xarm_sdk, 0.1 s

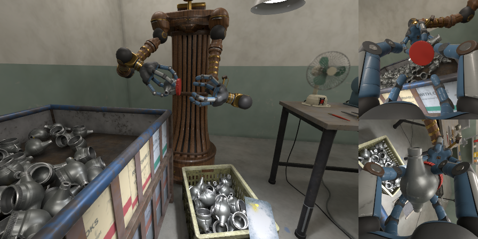R 696 -15 975, -19 81 -55, 86 41 31, 82, tips 0 -49 178, 53 -1 178, -1 52 178, -48 0 178. L 686 124 961, 15 -96 25, -94 -6 34, 101, tips 0 61 179, 61 0 179, 0 -60 179, -62 0 179. Camera 1604 204 1070, -94 -17 -29, -18 98 0
right.set_servo_cartesian([696.1, -14.8, 975.2, 150.5, -50.6, 139.1])
right.set_gripper_position(356)
right.move_thumb(0.0, -49.1, 177.7)
right.move_index(53.4, -1.4, 178.2)
right.move_middle(-1.0, 52.4, 178.4)
right.move_ring(-48.4, 0.4, 177.5)
left.set_servo_cartesian([686.1, 123.6, 961.4, 53.8, -64.8, 42.7])
left.set_gripper_position(441)
left.move_thumb(0.0, 60.7, 178.7)
left.move_index(60.6, 0.2, 178.7)
left.move_middle(-0.3, -60.3, 178.7)
left.move_ring(-62.4, 0.4, 178.8)

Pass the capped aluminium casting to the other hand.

right.set_servo_cartesian([699.3, -60.5, 965.1, 149.7, -48.9, 139.2])
right.set_gripper_position(293)
right.move_thumb(0.0, -25.5, 168.6)
right.move_index(15.4, 3.6, 163.2)
right.move_middle(3.0, 14.4, 162.4)
right.move_ring(-15.4, -1.6, 164.5)
left.set_servo_cartesian([679.4, 162.6, 950.5, 53.9, -64.9, 42.5])
left.set_gripper_position(442)
left.move_thumb(0.0, 61.2, 178.7)
left.move_index(60.0, -0.4, 178.8)
left.move_middle(-0.1, -59.9, 178.8)
left.move_ring(-60.6, 0.4, 178.7)
